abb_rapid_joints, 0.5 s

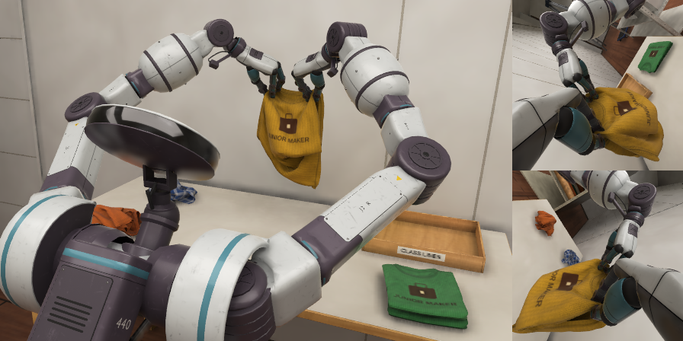R joints 149 32 -68 72 102 -71 -48, 897 -75 1287, 59 4 -81, 9 99 12, 0, tips 20 43 155, 30 63 155, 6 65 154. L joints 154 32 -76 72 108 -67 -48, 898 60 1287, 59 -4 -81, -9 99 -12, 0, tips 21 -43 155, 29 -63 155, 5 -63 155. Torso joints 234. Base. Camera -502 -500 1487, 88 38 -30, 40 -91 3
T_ROB_R: MoveAbsJ [149.2,31.9,-68.1,72.3,102.0,-71.1,-47.8], vmax, fine, tool0;
T_ROB_R: g_MoveTo 0.5;
T_ROB_R: Set_thumb [19.9,43.0,154.5];
T_ROB_R: Set_index [30.4,62.8,155.0];
T_ROB_R: Set_middle [6.0,65.0,154.3];
T_ROB_L: MoveAbsJ [153.8,31.8,-76.5,71.8,107.6,-66.6,-48.4], vmax, fine, tool0;
T_ROB_L: g_MoveTo 0.0;
T_ROB_L: Set_thumb [20.8,-43.3,154.5];
T_ROB_L: Set_index [29.2,-63.3,155.1];
T_ROB_L: Set_middle [5.2,-63.1,154.6];
Set_torso [234.4];
Set_base [0.0,0.0,0.0];

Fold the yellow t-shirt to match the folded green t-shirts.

T_ROB_R: MoveAbsJ [147.6,33.2,-68.7,75.2,101.0,-69.8,-46.7], vmax, fine, tool0;
T_ROB_R: g_MoveTo 0.0;
T_ROB_R: Set_thumb [21.7,52.3,152.2];
T_ROB_R: Set_index [29.6,57.2,152.9];
T_ROB_R: Set_middle [6.1,63.0,153.4];
T_ROB_L: MoveAbsJ [152.5,33.3,-77.3,74.8,106.8,-64.9,-47.3], vmax, fine, tool0;
T_ROB_L: Set_thumb [23.0,-67.4,146.5];
T_ROB_L: Set_index [28.7,-47.3,149.1];
T_ROB_L: Set_middle [6.3,-56.8,151.8];
Set_base [-0.4,0.0,0.0];
